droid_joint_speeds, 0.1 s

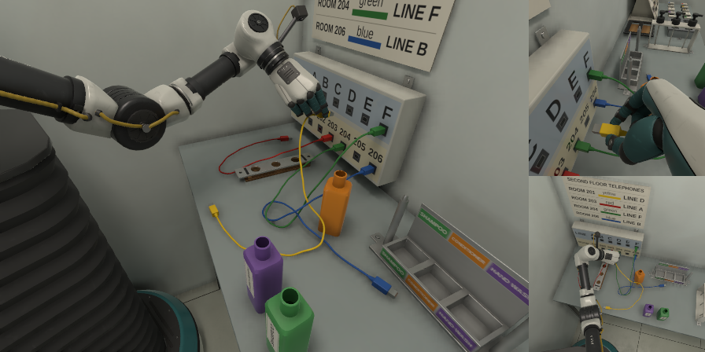R joints 47 -5 60 -52 -94 122, 628 -325 198, 52 -25 -82, -44 -90 -1, 3, tips 13 34 123, 16 58 125, 7 45 63, -10 43 56, -22 42 51. Torso joints 402. Base. Camera 133 -636 442, 56 57 -60, 70 -71 -2

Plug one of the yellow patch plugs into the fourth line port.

[0.32, 0.09, -0.64, 0.10, 0.23, 0.23, 1.00, 0.000, 0.000, 0.000, 0.000, 0.000, 0.000, 0.000, 0.000, 0.000, 0.000, 0.000, 0.000, 0.000, 0.000, 0.000, 0.000, 0.000, 0.000, 0.00]
